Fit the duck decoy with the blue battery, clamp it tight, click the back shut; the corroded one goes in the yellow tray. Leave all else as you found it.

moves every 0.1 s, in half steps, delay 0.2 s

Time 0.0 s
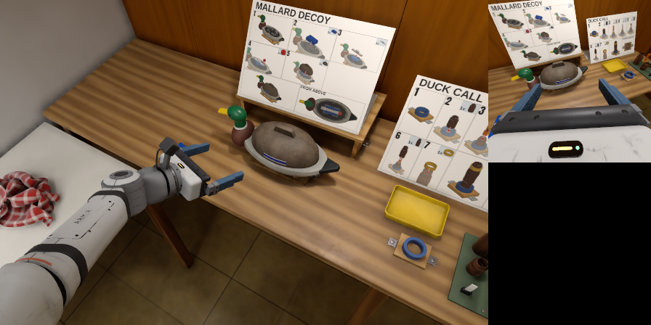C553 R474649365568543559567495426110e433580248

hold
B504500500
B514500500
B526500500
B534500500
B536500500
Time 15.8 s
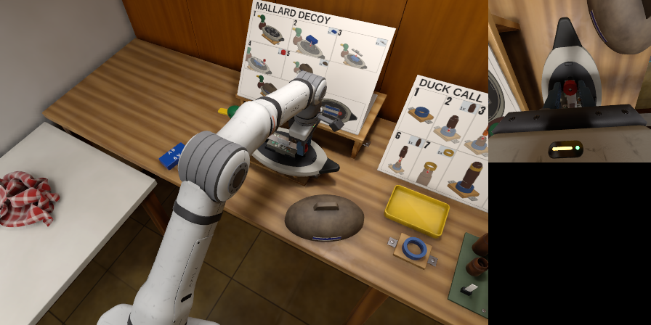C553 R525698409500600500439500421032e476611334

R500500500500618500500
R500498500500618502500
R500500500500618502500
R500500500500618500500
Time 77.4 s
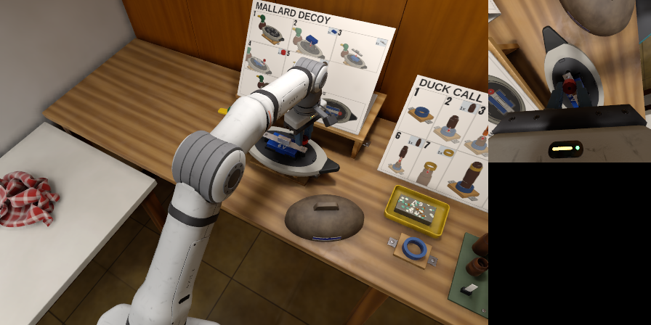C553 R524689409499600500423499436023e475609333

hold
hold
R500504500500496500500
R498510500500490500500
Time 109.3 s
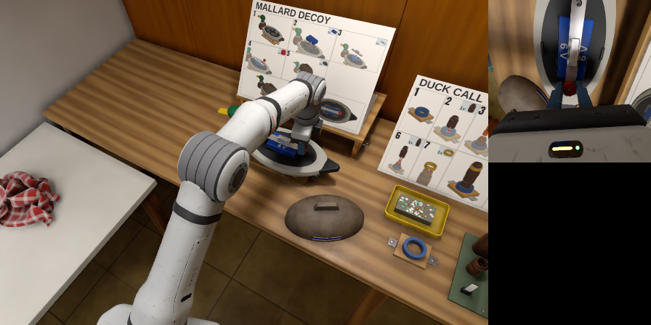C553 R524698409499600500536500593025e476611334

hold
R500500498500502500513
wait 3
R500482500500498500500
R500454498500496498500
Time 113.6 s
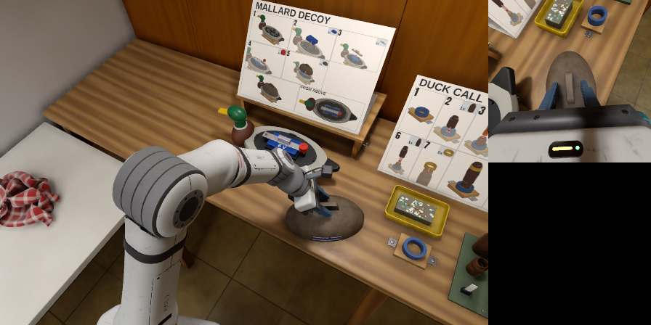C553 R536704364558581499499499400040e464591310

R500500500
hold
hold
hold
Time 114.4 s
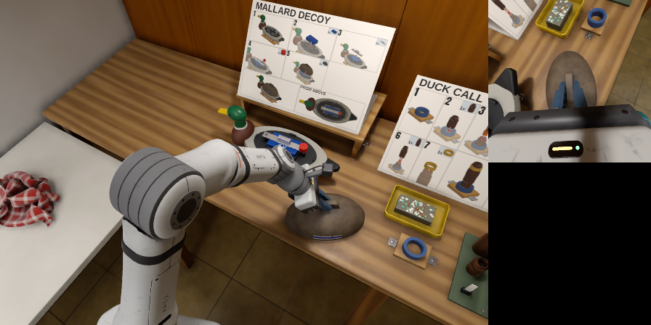C553 R537700364558581499499500400013e463590309

R492398517500504500500
R484406532500510500500
R475424556500516500500
R467444573500522500500
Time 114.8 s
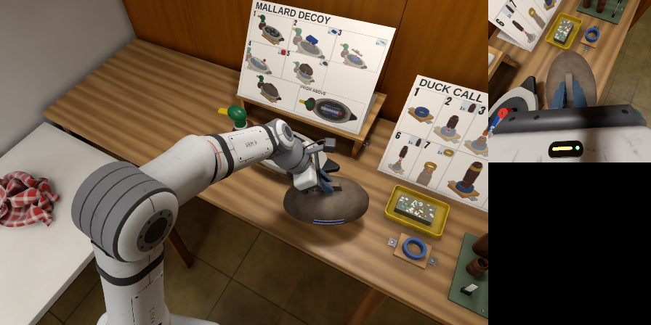C553 R535679366558581498496500400013e456586301

R463468586500524500500
R460486590500526500500
R458496592500526500500
R458500592500526500500
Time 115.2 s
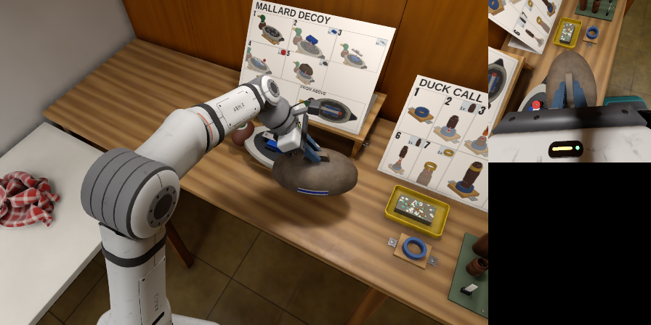C553 R528669382557582488480500402013e455588308

R458500592500526500500
R458502592500526500500
R460506590500526500500
R463514582500524500500
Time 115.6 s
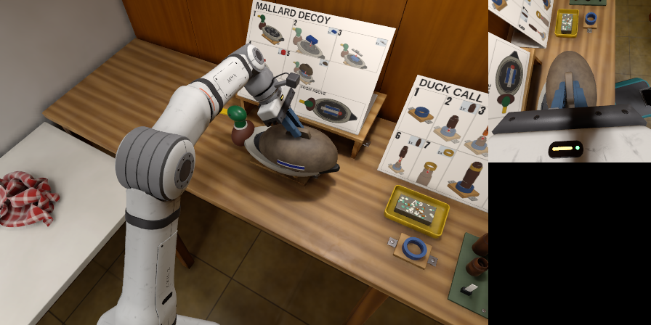C553 R518669402553582477461499408013e457598327

R475538554500516500500
R489560524
R499556504
R500542500502500500500
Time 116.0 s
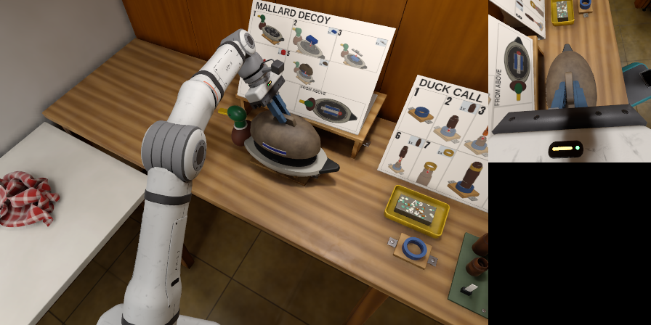C553 R511675417549581469448499415013e457614345

R500534500
R500530498
R502518498
hold
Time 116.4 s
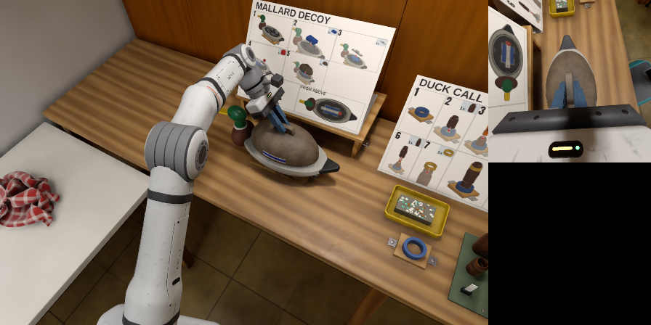C553 R511684417549582469448500415013e458616347

R500502500
hold
R500504500
R500510500
R500516500
R500520500
R500526500
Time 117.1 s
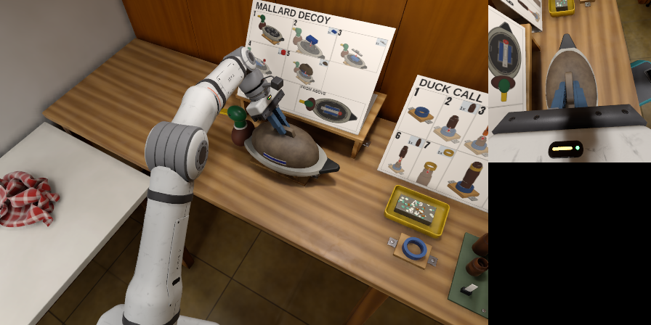C553 R511685417549581469448500415013e458616348

hold
hold
R500514500
R500506500
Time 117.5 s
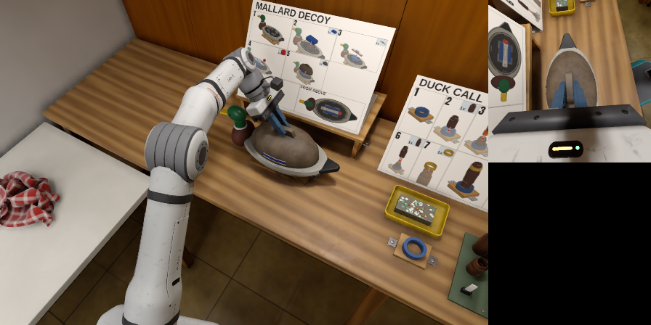C553 R511686417550581470448500415013e458616348

R500498500
R500494500
R500492500
hold
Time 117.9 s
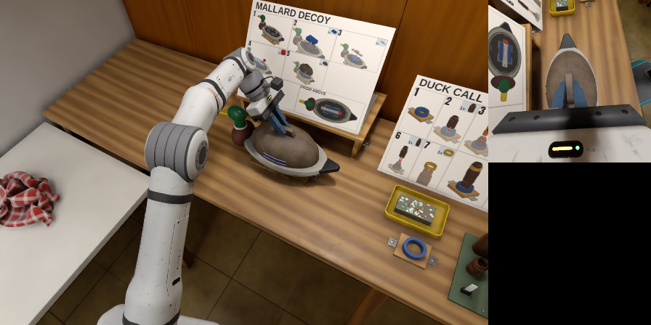C553 R512686417550581470448500415013e458616347

hold
R500492500500500502529
hold
hold
hold
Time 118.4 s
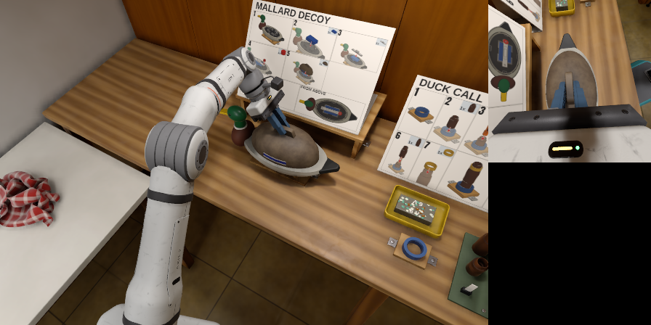C553 R512685417550581470448500415018e458616347

hold
hold
R500484498
R498456498500498500500
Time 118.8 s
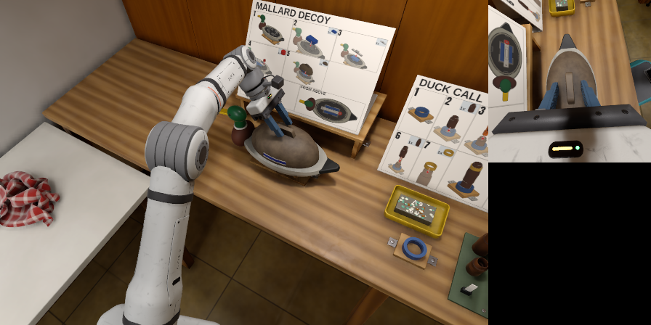C553 R512685417549582470448500415042e458616347

R491436491500488500500
R478432483500470500500
R464438475500454500500
R456450470500446500500
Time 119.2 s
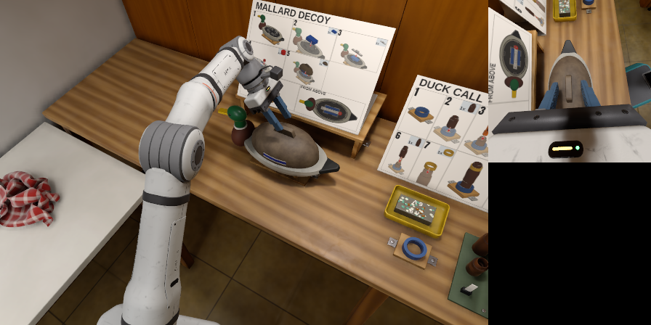C553 R510675416551582473453499412042e457613344

R454460470500442500500
R452464470500440500500
R454468470500444500500
R460472473500454502500
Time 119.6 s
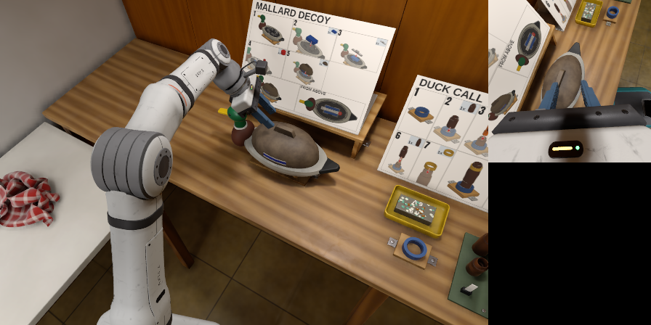C553 R501665410557582495493499400042e449596327

R474482485500470502500
R487492496500486500500
hold
hold
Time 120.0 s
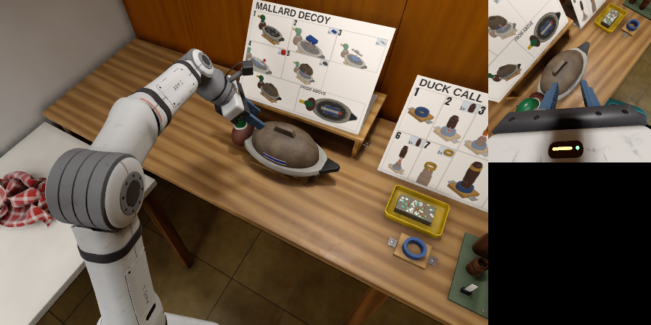C553 R494660405556582513522500402042e444587310

R502500498
hold
hold
hold
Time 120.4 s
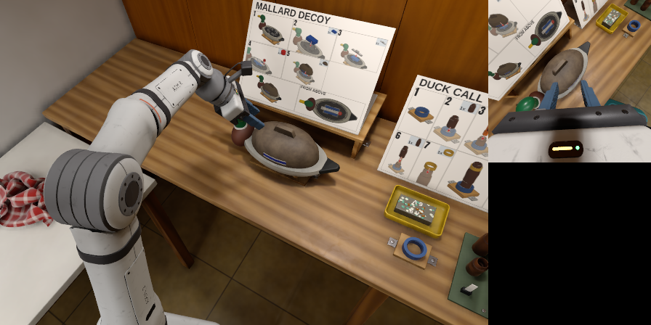C553 R494660405556582513523499403042e444587309

hold
hold
hold
hold
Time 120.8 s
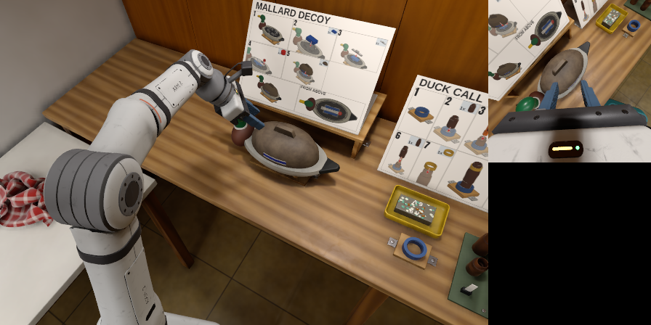C553 R494660405556582513523500403042e444587309

hold
hold
hold
hold
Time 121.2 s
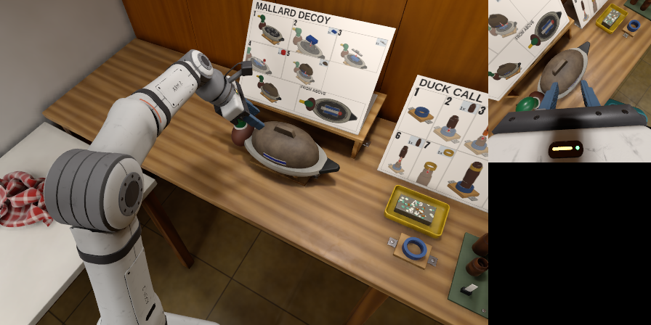C553 R494660405556582513523500403042e444587309

done
